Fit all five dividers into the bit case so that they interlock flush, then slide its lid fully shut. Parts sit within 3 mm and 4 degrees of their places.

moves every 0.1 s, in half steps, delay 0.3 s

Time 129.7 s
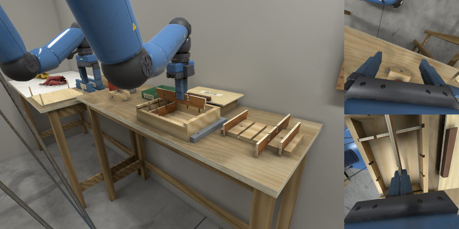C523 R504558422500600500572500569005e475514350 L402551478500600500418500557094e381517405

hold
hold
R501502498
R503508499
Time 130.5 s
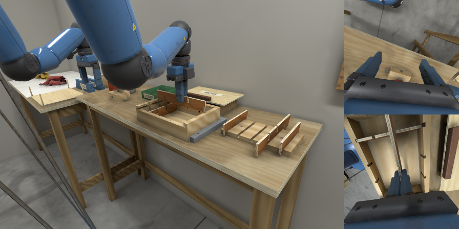C523 R505561422500600500572500569005e475514349 L402551478500600500418500557094e381517405

R500520500
R500518500
R500520500
R500524500
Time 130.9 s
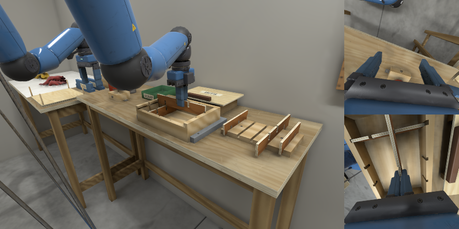C523 R505565422500600500572500569005e475514349 L402551478500600500418500557094e381517405

R500524500
R500524500
R500522500
R500518500
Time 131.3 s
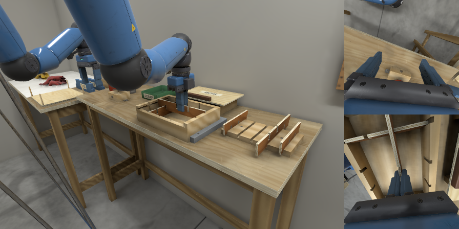C523 R505570422500600500572500569005e474514349 L402551478500600500418500557094e381517405

R500514500
R500508500
R501506498
hold
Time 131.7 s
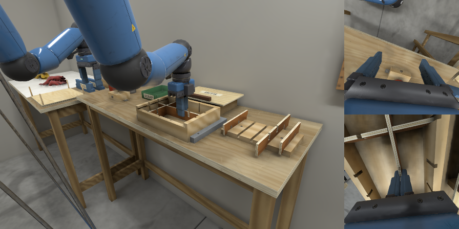C523 R505574423500600500572500569005e474514349 L402551478500600500418500557094e381517405

hold
R501506498498500499520
hold
hold
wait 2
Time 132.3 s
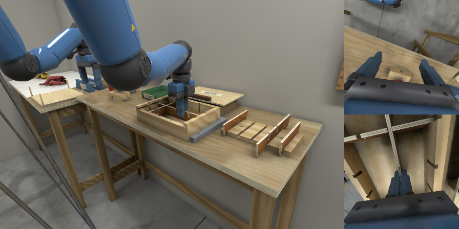C523 R505574423500600500572500569005e474514349 L402551478500600500418500557094e381517405

hold
R498494499
R498480499
R500466500
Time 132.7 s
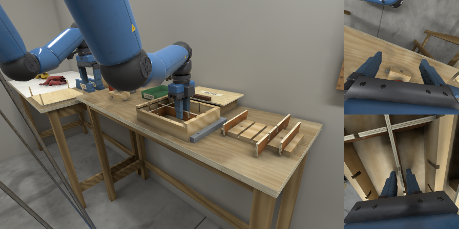C523 R505575422500600500572500569025e474514349 L402551478500600500418500557094e381517405

R504444497500498500500
R510432494500492500500
R530448479500478500500
R553470464500464500500
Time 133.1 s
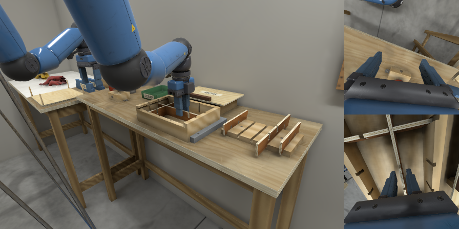C523 R505570422500600500572500570025e474514349 L402551478500600500418500557094e381517405

R576488450500450500500
R589496441500440500500
R595500437500436500500
R595500437498434499500
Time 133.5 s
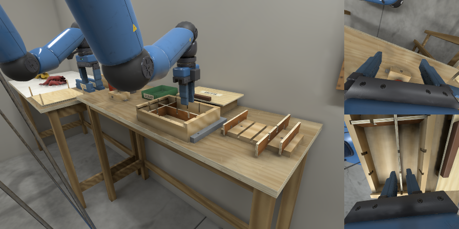C523 R513560417500600500556500583025e477515346 L402551478500600500418500557094e381517405

R595500437498434499500
R595500437498434499500
R595500437500434500500
R595498437501436498500
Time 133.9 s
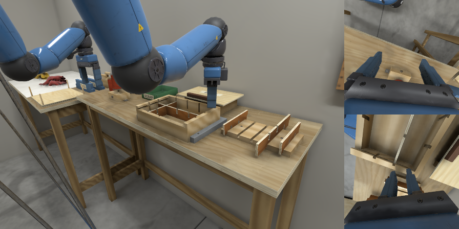C523 R534560403500600500510500599025e484514343 L402551478500600500418500557094e381517405

R593500438499436497500
R589500441498438499500
R575506452500448500500
R555514465500462500500
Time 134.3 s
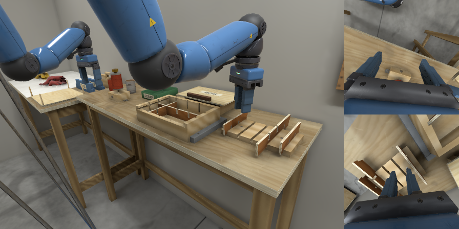C523 R558560387500600500456500590025e494512341 L402551478500600500418500557094e381517405

R530522479499478497500
R511524492499490497500
R501518498
R500508500
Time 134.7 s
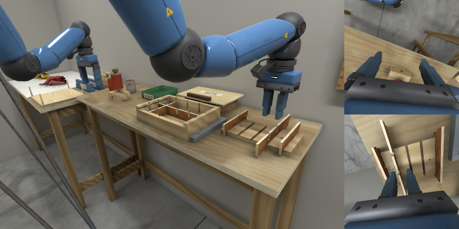C523 R571563379500600500432500573025e501509340 L402551478500600500418500557094e381517405

R500504500
hold
hold
hold
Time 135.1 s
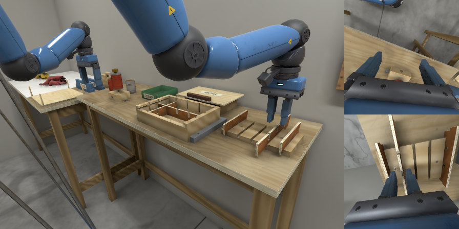C523 R571566379500600500431500572025e501509340 L402551478500600500418500557094e381517405

R499512502
R499524502
R500532500
R500534500
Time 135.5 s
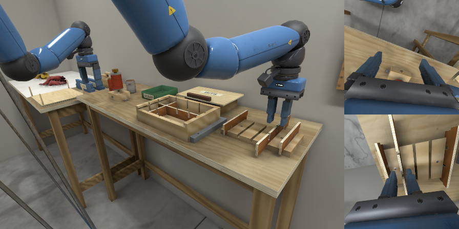C523 R571568379500600500431500572025e501509340 L402551478500600500418500557094e381517405

R500526500
R500516500500500500475
hold
hold
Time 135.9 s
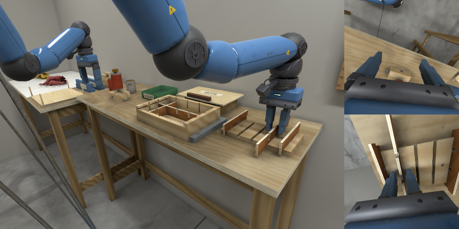C523 R571574379500600500431500572025e501509340 L402551478500600500418500557094e381517405

hold
hold
hold
R500498500
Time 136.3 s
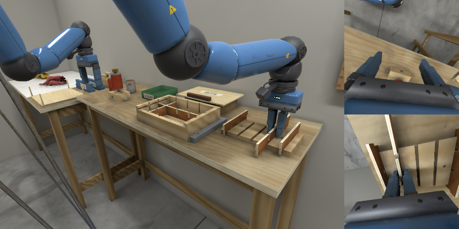C523 R571574379500600500431500572005e501509340 L402551478500600500418500557094e381517405

R500484500
R500466500
R498440499
R495422502500498500500
R475428510500486500500
